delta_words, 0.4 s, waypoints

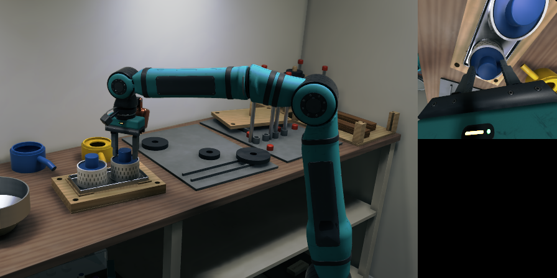R -222 633 1478, 0 100 0, -95 0 31, 55. Base. Camera 749, 2 36 93, 100 -6 0

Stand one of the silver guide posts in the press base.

R right 9 up 49 away 31 tipaway 0 B500500500
